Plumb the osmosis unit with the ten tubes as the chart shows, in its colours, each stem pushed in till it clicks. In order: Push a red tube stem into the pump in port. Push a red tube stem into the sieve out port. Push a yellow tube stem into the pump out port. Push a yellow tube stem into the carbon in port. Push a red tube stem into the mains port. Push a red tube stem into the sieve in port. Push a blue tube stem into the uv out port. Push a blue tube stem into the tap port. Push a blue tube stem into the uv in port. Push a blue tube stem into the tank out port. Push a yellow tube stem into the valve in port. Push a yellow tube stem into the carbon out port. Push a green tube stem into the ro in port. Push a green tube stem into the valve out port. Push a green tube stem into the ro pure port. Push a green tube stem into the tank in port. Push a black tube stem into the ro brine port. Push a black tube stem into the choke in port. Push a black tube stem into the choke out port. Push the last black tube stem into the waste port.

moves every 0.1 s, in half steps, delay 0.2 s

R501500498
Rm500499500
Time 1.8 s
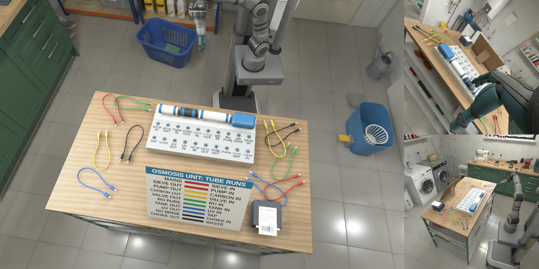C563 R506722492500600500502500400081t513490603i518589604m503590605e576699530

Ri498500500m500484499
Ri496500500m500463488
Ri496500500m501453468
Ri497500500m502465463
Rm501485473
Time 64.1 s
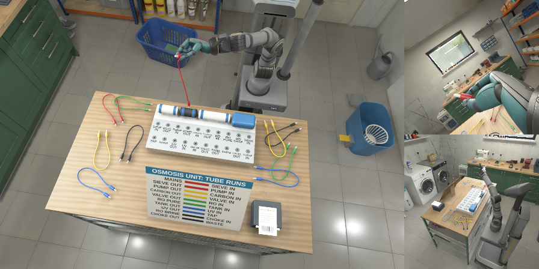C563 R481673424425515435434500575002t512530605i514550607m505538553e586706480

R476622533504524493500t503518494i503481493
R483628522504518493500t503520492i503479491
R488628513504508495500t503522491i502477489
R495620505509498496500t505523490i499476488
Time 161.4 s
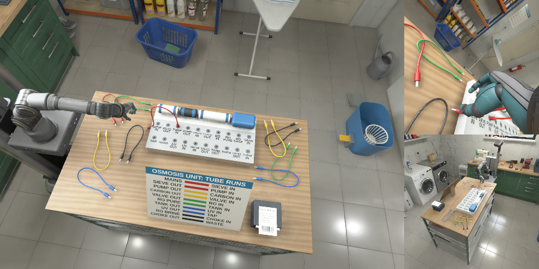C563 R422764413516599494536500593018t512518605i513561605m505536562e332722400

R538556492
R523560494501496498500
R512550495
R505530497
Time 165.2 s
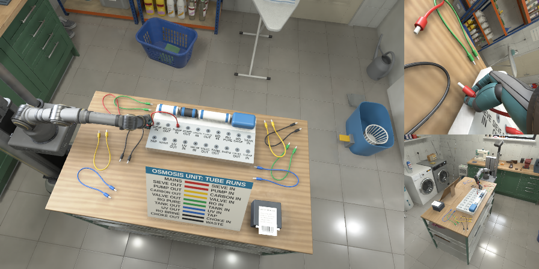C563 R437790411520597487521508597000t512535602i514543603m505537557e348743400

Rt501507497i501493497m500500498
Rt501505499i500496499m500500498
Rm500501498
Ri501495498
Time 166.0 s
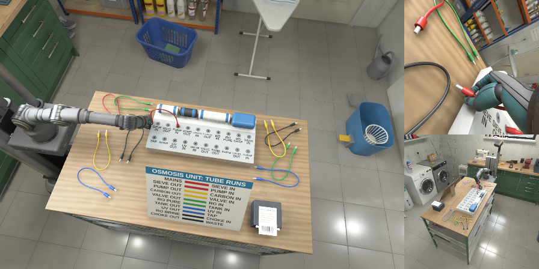C563 R437790411520597487521508597000t512535603i514543604m505538553e348743400

Rt501501499i500499499m500500502
Rt501491501i499509501m500499506
Rt501485501i499516501m500499505
Rt500486501i499515501m500500506
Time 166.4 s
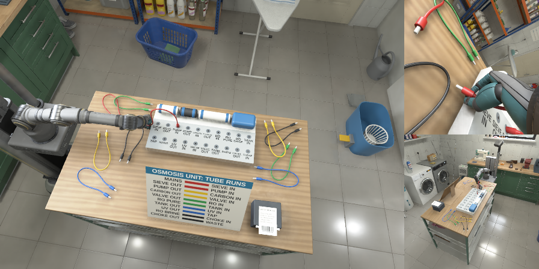C563 R437790411520597487521508597000t512533603i514545604m505537555e348743400

Rm500500504
Rm500499503
Rm500500502
Rm500500502
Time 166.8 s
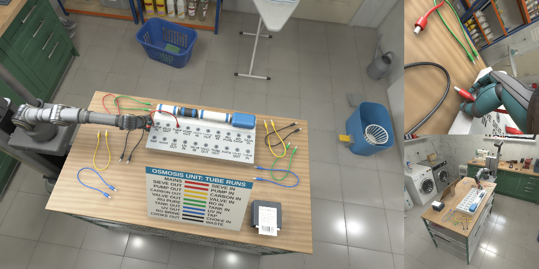C563 R437790411520597487521508597016t513519604i513560605m505536562e348743400

Rm500501502
hold
R498498499
R498496499
Rm499500500
R498498499m500500499
Rm500500499
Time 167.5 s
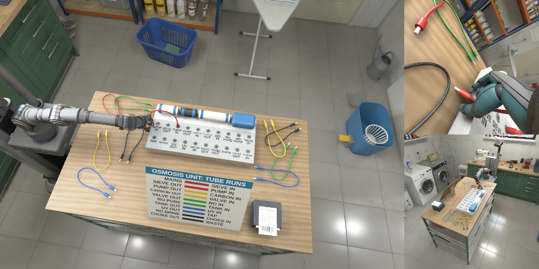C563 R437790411520597487521508597017t513519604i513560605m505537564e348743400

hold
hold
R495500503
R490500506
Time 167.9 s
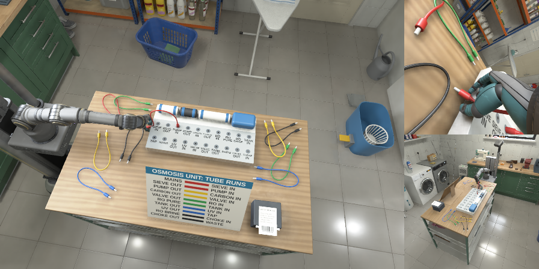C563 R437790411520597487521508597017t513519604i513560605m505537563e348742400

R490500506
hold
hold
hold
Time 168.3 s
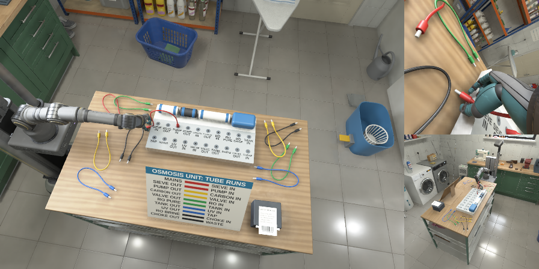C563 R436790412520597487521509597017t513519604i513560605m505537563e346740400

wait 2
Rt500504500i500496500
R500498500
Rt500504500i500495500
Rt500503500i500495500
Rt500503500i500495500
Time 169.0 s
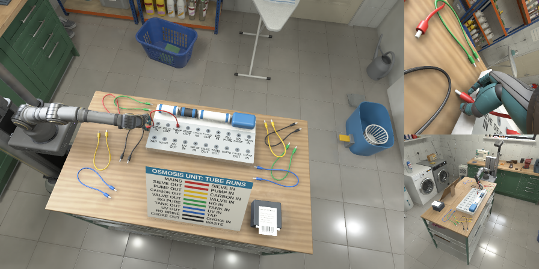C563 R436790412520597487521508597012t513522604i513557605m505537563e346740400

Rt500503500i500495500
Rt500503500i500495500
Rt500503500i500495500
Rt500502500i500497500
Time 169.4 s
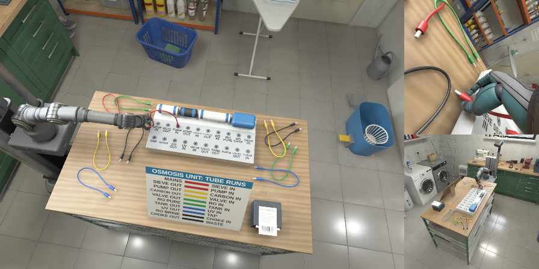C563 R436790412520597487521508597006t513525604i513551605m505537563e346740400

Rt500507498i501492497m500500499
Rt501516495i503484493m500500497
Rt502522491i504479489
Ri504480490m500500497
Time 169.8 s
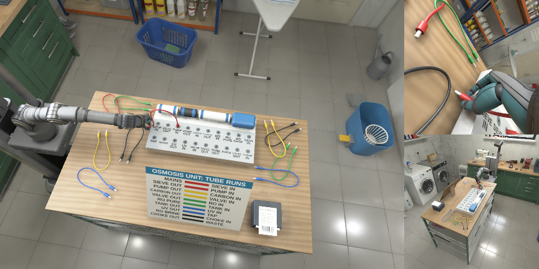C563 R436790412520597487521508597004t513526604i513548605m505537562e346740400

Rt503523491i504480490m500500497
hold
Rt504522491m500500497
hold
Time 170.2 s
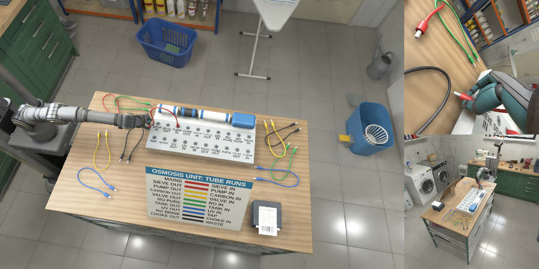C563 R436790412520597487521508597002t512527604i514547605m505537558e346740400

hold
Rm500500498
hold
hold
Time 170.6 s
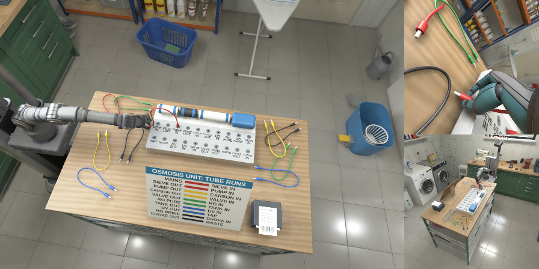C563 R436790412520597487521508597002t512527604i513547605m505537554e346740400

Rm500501498
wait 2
R498478499
R496456501501500498500
R490438499496494486500
R488434497491490473500
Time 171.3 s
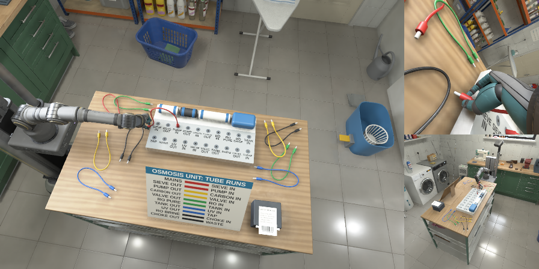C563 R436787413520597487521508597003t512527604i513547605m505538553e346739400

R504436487485484458500
R530440475483484449500
R558446464486488446500
R577448462492494446500
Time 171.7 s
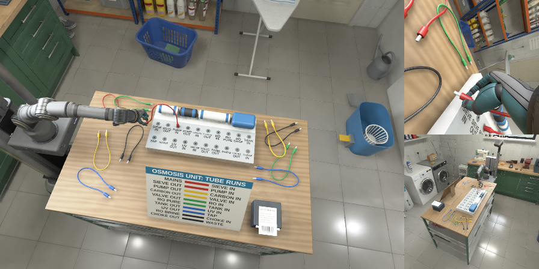C563 R437776411541590483515512598003t512527604i513547605m505538553e339729399

R590454478500504450500
R594460500505512454500
R582470525509520461500
R564482537511524468500
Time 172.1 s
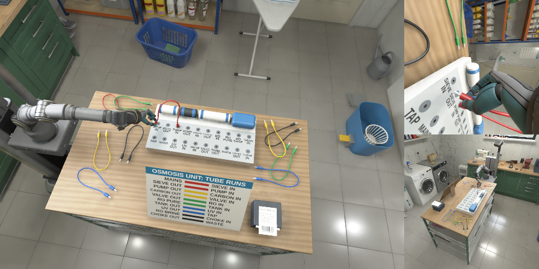C563 R453767406566572481519509598003t512527604i513547605m505538553e341732398

R539514530508518479500
R521544514505510489500
R508560502
R502550499
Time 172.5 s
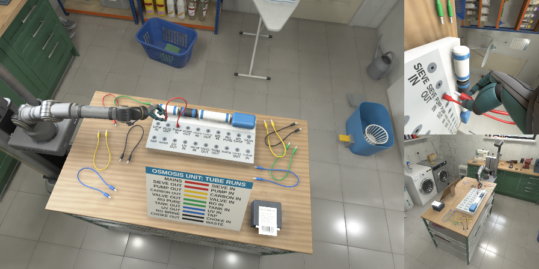C563 R462768411574563476530501595003t512527604i513547605m505538553e343734399

R501530498
hold
hold
R500500500
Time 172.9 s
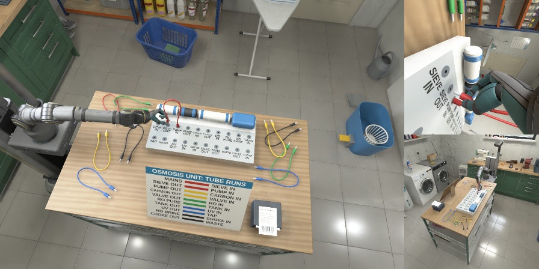C563 R462774411574563476531500595003t512527604i513547605m505538553e343735398

Rt505522491i504480491
hold
hold
hold
R496504501
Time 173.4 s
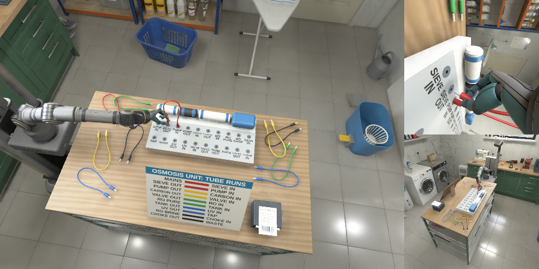C563 R462775411574563476530500595003t514528604i513548605m505538553e343736398

R491510502
R493512502
R499510502t501521491i504479490
R506508502
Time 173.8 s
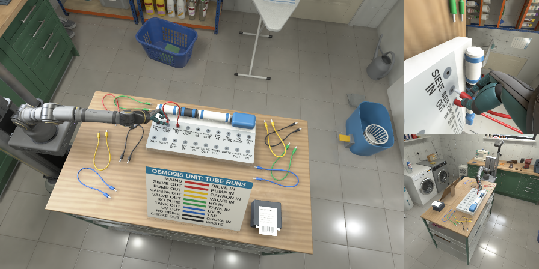C563 R461776411574563476530500595003t515528604i513548605m505538553e343735397

R508506502
R506504500
R504504501
R499506502
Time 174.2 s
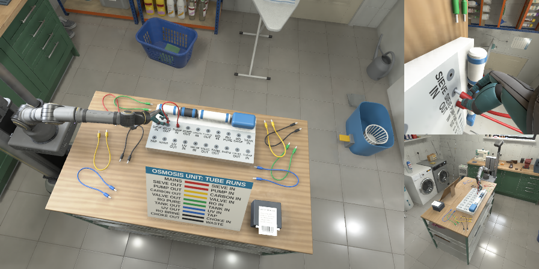C563 R462777412574563476530500595002t514528604i514548605m505538553e344736398

R493504504
R486504504
R485506502
R493506496
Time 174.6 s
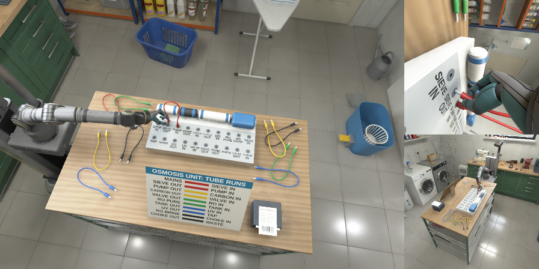C563 R462777412574563476531500595002t513528604i514548605m505538553e343735397

R502506492
R508506494
R509508496
R502508499
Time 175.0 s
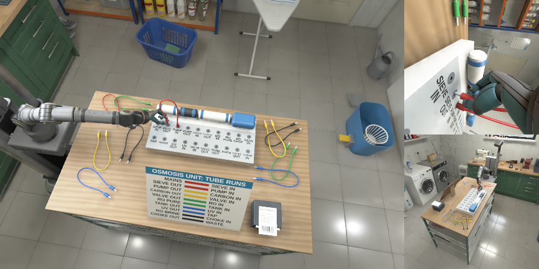C563 R461777412574563476531500595002t513529603i513549605m505538553e343735397

R498508499
R496506501
hold
hold
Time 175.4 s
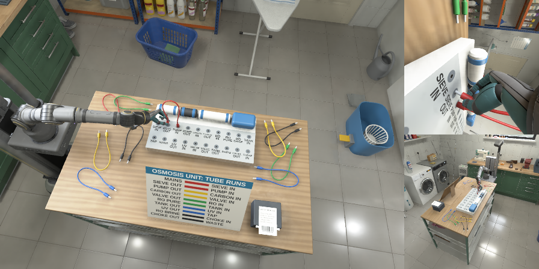C563 R461777412574563476531499595002t512529603i513549605m505538553e343735397

hold
R499502498
R499494498
R497484497t504520492
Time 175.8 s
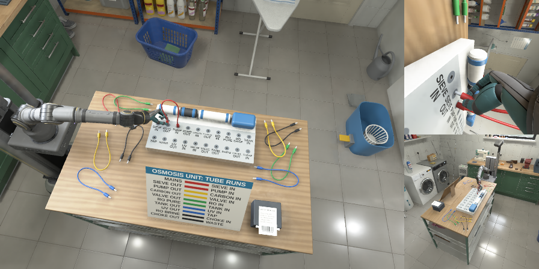C563 R461777412574563476531500595002t512529603i513549605m505538553e343735397

R495476496
R494478498
hold
hold
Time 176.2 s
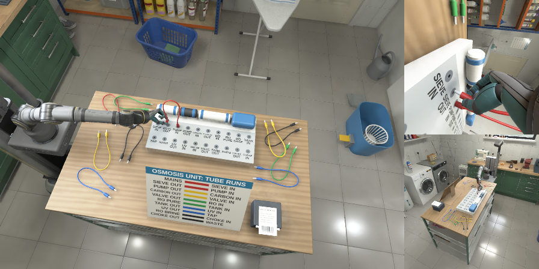C563 R461775412574563476531500595002t514528604i514549605m505538553e342733397

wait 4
R504506495
R507512491
R509514492
R507510496
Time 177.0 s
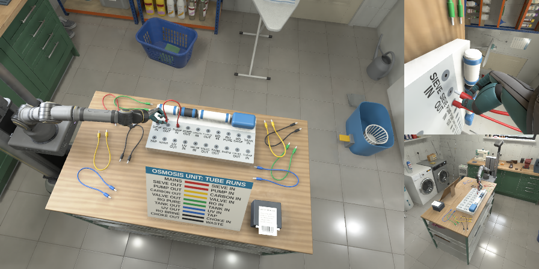C563 R461775412574563476530500595002t514528604i514549605m505538553e342734397

R506508500
R504508501
R504508501i504477489
R504506501
